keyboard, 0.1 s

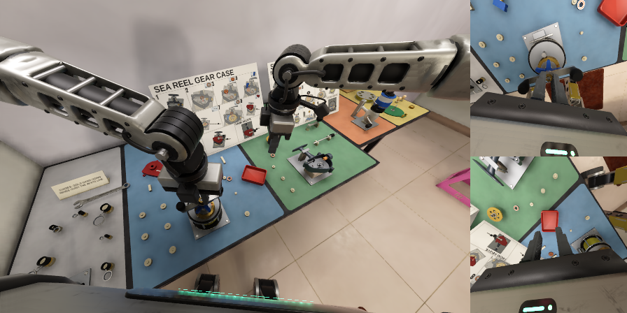R 107 326 318, 0 100 0, -9 0 -100, 28. L -82 358 165, 0 100 0, 100 0 -8, 12. Base. Head 4 50. Camera 1308, 0 77 64, 100 0 0

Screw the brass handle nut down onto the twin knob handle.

L> e11 x12
